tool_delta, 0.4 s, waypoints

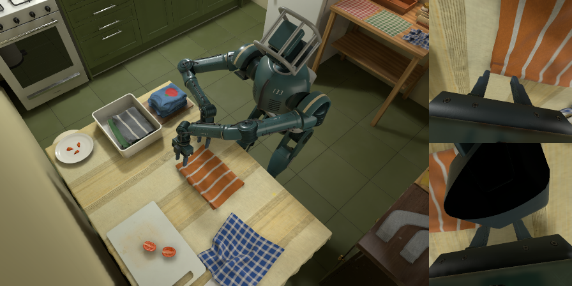R -52 1360 959, -15 96 -23, -71 6 70, 46. L -160 1357 848, -13 96 -23, 69 -8 -72, 46. Base. Camera 2180, 1 82 58, 100 -1 0

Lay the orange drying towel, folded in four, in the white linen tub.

R490504535500500501500 L507487539502492500500 B500500500
